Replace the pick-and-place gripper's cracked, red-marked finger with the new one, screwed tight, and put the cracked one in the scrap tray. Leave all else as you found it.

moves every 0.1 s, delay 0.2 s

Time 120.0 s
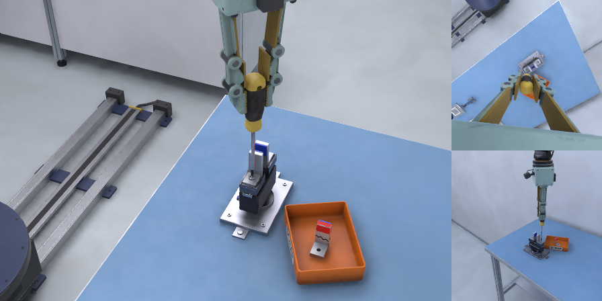C541 R512653457500600500588500548031e414525506

R499499499500462500500
R499500499500461500500
R499500498499461500500
R500500498499461500500
R500500499500461500500
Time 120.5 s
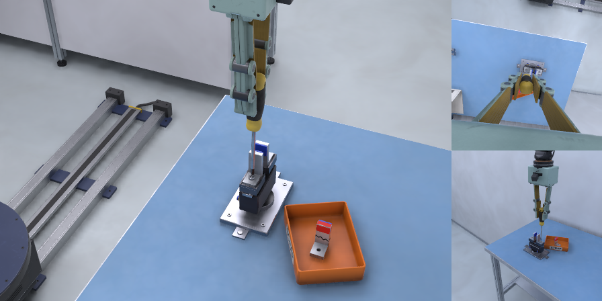C541 R512653457500600500531500595031e413525506

R500500499500461500500
R501500498500461500500
R501500498499461500500
R501500499499461500500
R501499500500462500500
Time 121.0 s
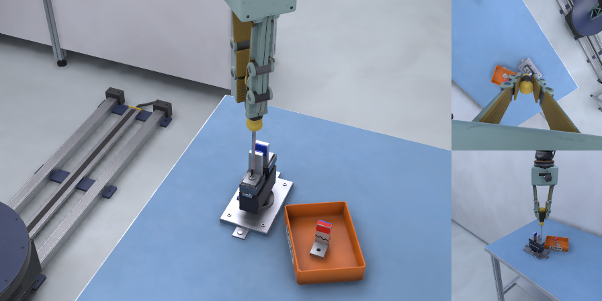C541 R512653456500600500458500591031e413525506

R501499499500461500500
R501500499500460500500
R501500499500460499500
R501501499500463499500
R500504500500477500500
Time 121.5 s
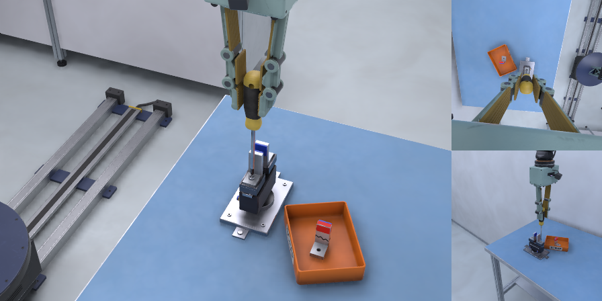C541 R513653456500600500407500537031e414526505

R500508500500495500500
R500507500500517500500
R499503500500533500500
R499503501500540500500
R499503501500541500500
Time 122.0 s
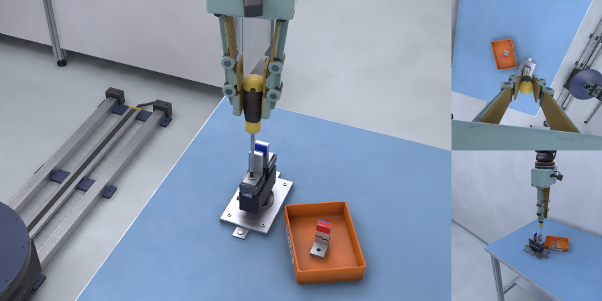C541 R512655456501600500404500527031e414526505

R499503501500540500500
R500503501500539500500
R500503501500540500500
R500503501500540500500
R500503501501540499500
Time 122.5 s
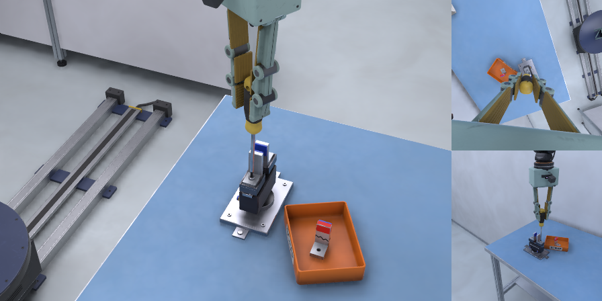C541 R512655456500600500449500586031e414526505

R500503501501540499500
R500503501500540499500
R501503501500540500500
R501503501500540500500
R501503501501540500500
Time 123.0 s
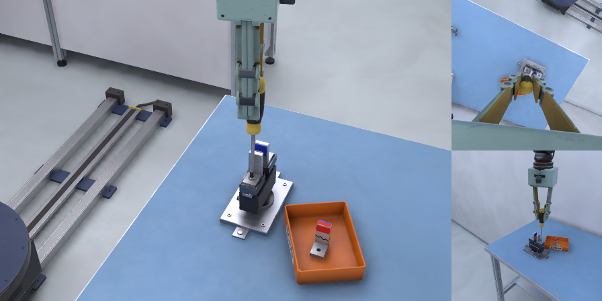C541 R512655457500600500522500598031e414525506

R501503501501540499500
R501503501500539499500
R502503501500540500500
R502503501500540500500
R502503501500540499500
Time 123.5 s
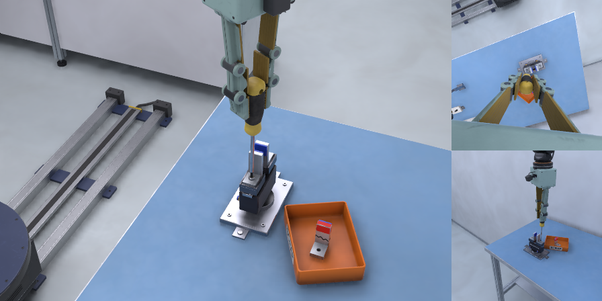C541 R512655457500600500582500557031e414525506

R502503501500540499500
R502503500500540499500
R503503500500540499500
R502503500500541498500
R502503499500541499500
